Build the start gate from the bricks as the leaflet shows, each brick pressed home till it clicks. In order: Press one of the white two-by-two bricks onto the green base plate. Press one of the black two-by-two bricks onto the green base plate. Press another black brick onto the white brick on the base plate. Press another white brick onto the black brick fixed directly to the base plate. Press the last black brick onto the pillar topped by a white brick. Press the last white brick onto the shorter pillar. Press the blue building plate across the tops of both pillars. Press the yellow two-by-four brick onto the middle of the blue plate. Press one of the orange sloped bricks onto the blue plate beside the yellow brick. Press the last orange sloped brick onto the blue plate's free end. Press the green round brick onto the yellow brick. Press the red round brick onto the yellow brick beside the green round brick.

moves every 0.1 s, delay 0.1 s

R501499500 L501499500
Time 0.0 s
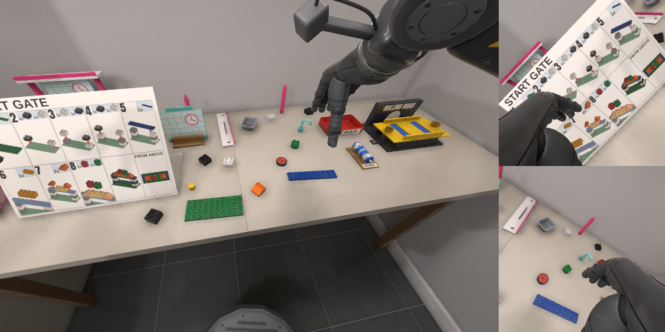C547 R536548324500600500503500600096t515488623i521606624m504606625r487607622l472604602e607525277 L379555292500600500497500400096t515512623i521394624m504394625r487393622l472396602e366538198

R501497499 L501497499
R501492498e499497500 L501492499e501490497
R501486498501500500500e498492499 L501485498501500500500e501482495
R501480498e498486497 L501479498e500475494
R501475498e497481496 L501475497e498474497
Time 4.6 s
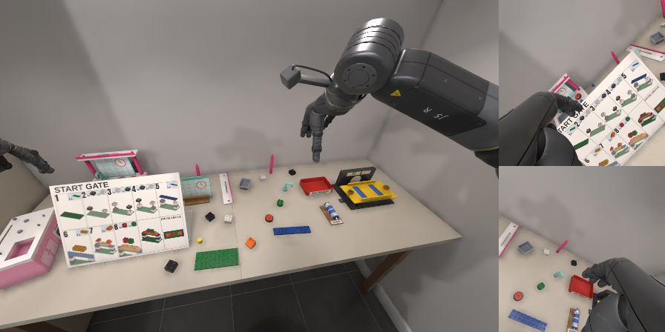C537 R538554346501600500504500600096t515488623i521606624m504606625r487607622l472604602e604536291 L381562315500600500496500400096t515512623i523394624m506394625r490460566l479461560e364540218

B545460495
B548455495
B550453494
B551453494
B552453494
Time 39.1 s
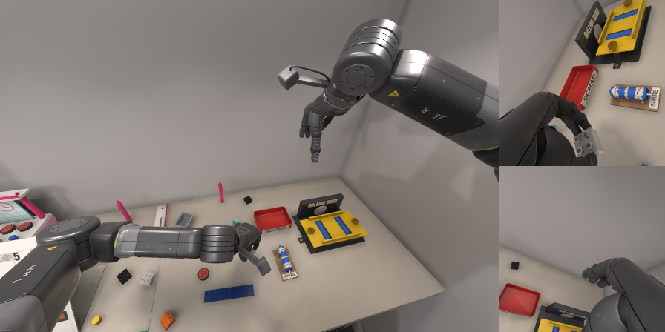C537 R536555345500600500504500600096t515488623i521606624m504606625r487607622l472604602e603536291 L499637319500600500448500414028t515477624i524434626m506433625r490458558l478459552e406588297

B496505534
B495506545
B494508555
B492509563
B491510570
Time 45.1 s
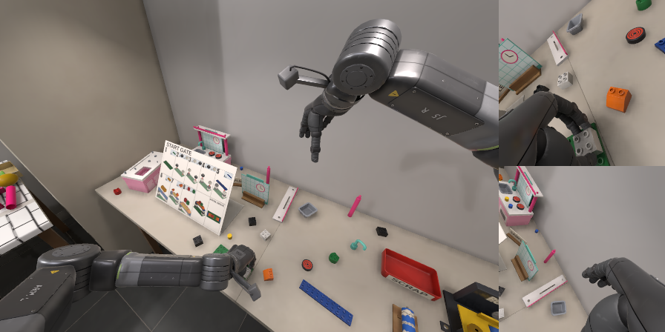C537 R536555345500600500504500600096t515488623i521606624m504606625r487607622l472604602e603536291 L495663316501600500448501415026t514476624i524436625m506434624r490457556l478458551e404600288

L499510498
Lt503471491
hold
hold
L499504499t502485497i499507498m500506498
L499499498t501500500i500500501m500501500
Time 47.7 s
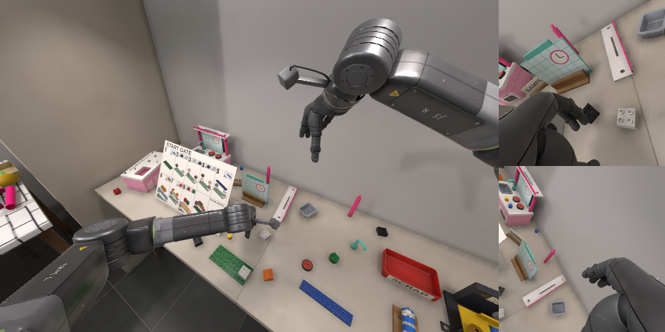C537 R536555345500600500504500600096t515488623i521606624m504606625r487607622l472604602e603535291 L499648350500600500485500401048t515485624i524421626m506422625r490459566l479461559e418594300

L504502545501484500500e534496510
L503508535502484500500e532498507
L502511524502485500500
L501510511501491500500
hold
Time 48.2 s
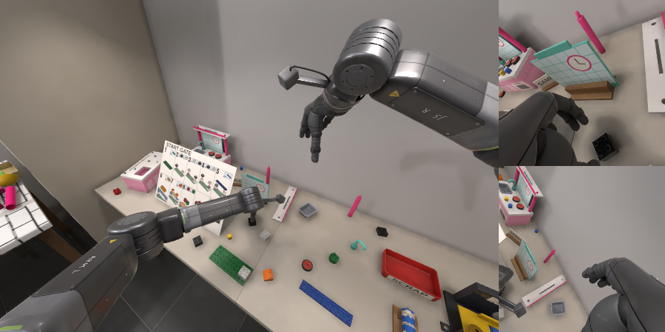C537 R536555345500600500504500600096t515488623i521606624m504606625r487607622l472604602e603535291 L501652368500600500512500401048t515485624i524421626m506422625r490459566l479461559e434593304

hold
hold
hold
hold
L500508498
L500517497500499500500
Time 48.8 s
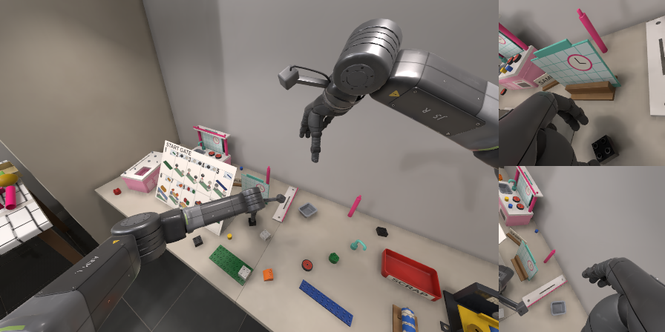C537 R536555345500600500504500600096t515488623i521606624m504606625r487607622l472604602e603535291 L501652369500600500512500401048t515485624i524421626m506422625r490459566l479461559e436593304

L500523497
L501521498t500497500i500504499m500502500
L500517498t500495500i500506499m500504500
L500513498t500495500i500505500m500504500
L499507499t500496500i500504500m500504500
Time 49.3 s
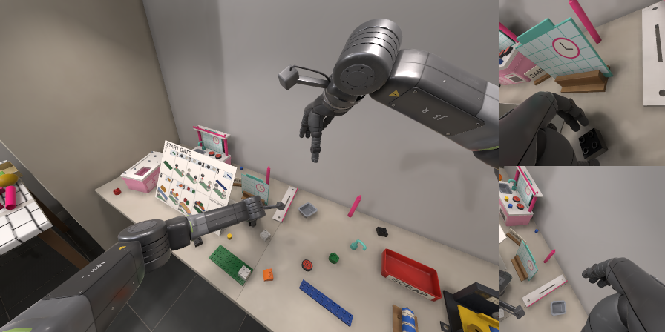C537 R536555345500600500504500600096t515488623i521606624m504606625r487607622l472604602e603535291 L502662368499600500513500401043t515482624i524425625m506424625r490459566l479461559e439598302

L499504499t500496500i500504500m500504500
Lt500496500i500504500m500504500
Lt500496500i500504500m500504500
Lt500496500i500504500m500504500
Lt500499500i500502500m500504500
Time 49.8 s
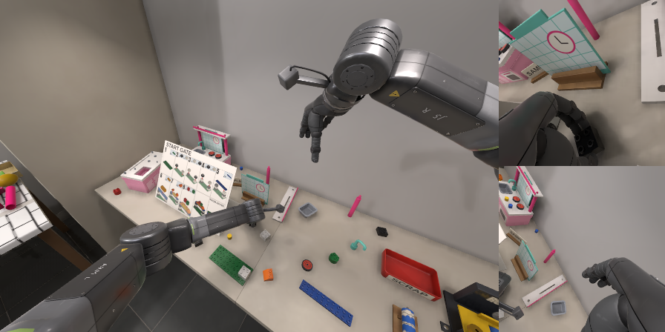C537 R536555345500600500504500600096t515488623i521606624m504606625r487607622l472604602e603535291 L501665368499600500513500401031t515476624i524431625m506430625r490459566l479461559e439599301

Lt500498500i500501500m501500500
Lt500494498i500502499m500501499r500500499l500500499
Lt500492498r500500497l500500497
Li500503499m500503499
Lt501494499r500500497l501499497
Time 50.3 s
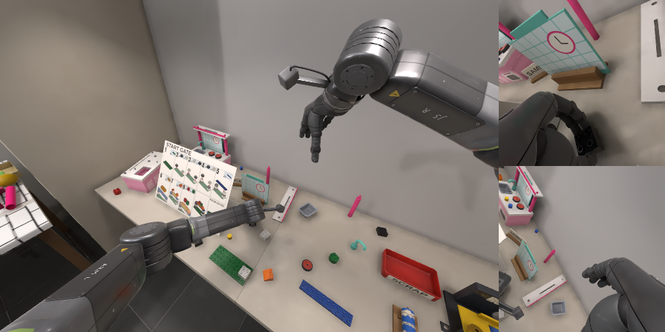C537 R536555345500600500504500600096t515488623i521606624m504606625r487607622l472604602e603536291 L502665368499600500513500401028t515475624i524432625m506431625r490459564l478461557e439599301

Lm500504499r500500497
Ll500499498
Lr500500497l500500498
L498498499
hold
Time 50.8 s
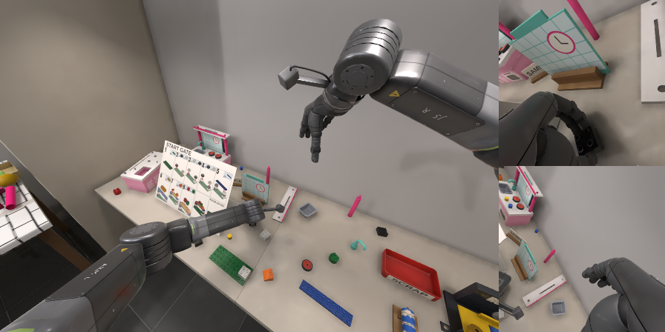C537 R536555345500600500504500600096t515488623i521606624m504606625r487607622l472604602e603536291 L502664368499600500513500401028t515475624i524432625m506432625r490459560l479460554e439599301

Li499504500r500499499l500499499
hold
hold
L498487494500503500500
L496476486500506500500e478491503
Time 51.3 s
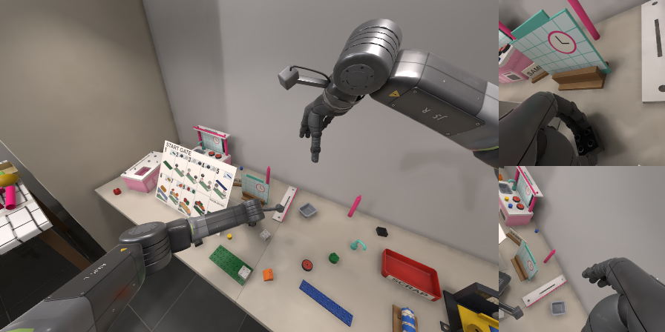C537 R536555345500600500504500600096t515488623i521606624m504606625r487607622l472604602e603536291 L501664368499600500513500401028t515475624i524432626m506432625r490459558l478459553e439599301

L490474470500511500500e462492500
L485484455500514500500e454497493
L482492447499516500500e452500487
L482495445499517500500e455500485
L480497445499517500500e456499483
